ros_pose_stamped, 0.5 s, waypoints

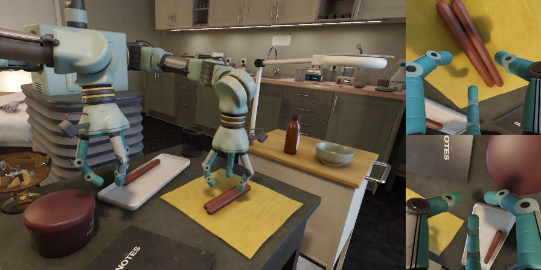R 517 -151 870, 21 0 -98, -98 1 -21, 37, tips 0 -27 146, 23 13 146, -23 13 146. L 618 111 807, 0 1 -100, 100 -1 0, 67, tips 0 42 146, 35 -21 147, -35 -21 147. Base. Camera 940 -355 1114, -63 71 -31, 73 68 5
right_pose: {position: {x: 0.5166, y: -0.1514, z: 0.8696}, orientation: {x: -0.700, y: 0.706, z: -0.073, w: 0.073}}
right_gripper: {position: 0.0367}
right_thumb: {thumb_x: 0.0000, thumb_y: -0.0265, thumb_z: 0.1461}
right_index: {index_x: 0.0227, index_y: 0.0133, index_z: 0.1461}
right_middle: {middle_x: -0.0227, middle_y: 0.0133, middle_z: 0.1461}
left_pose: {position: {x: 0.6178, y: 0.1112, z: 0.8072}, orientation: {x: -0.709, y: -0.705, z: -0.003, w: 0.003}}
left_gripper: {position: 0.0665}
left_thumb: {thumb_x: 0.0000, thumb_y: 0.0416, thumb_z: 0.1465}
left_index: {index_x: 0.0352, index_y: -0.0211, index_z: 0.1473}
left_middle: {middle_x: -0.0352, middle_y: -0.0212, middle_z: 0.1469}
base: {forward: 0.0000, left: 0.0000, turn_left: 0.000}

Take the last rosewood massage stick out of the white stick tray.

right_pose: {position: {x: 0.5165, y: -0.1515, z: 0.8694}, orientation: {x: -0.700, y: 0.706, z: -0.073, w: 0.073}}
right_gripper: {position: 0.0373}
right_thumb: {thumb_x: 0.0000, thumb_y: -0.0267, thumb_z: 0.1462}
right_index: {index_x: 0.0229, index_y: 0.0136, index_z: 0.1462}
right_middle: {middle_x: -0.0229, middle_y: 0.0136, middle_z: 0.1462}
left_pose: {position: {x: 0.4254, y: 0.0427, z: 0.8212}, orientation: {x: -0.609, y: -0.793, z: -0.002, w: 0.000}}
left_gripper: {position: 0.0668}
left_thumb: {thumb_x: 0.0000, thumb_y: 0.0415, thumb_z: 0.1460}
left_index: {index_x: 0.0354, index_y: -0.0211, index_z: 0.1472}
left_middle: {middle_x: -0.0349, middle_y: -0.0215, middle_z: 0.1470}
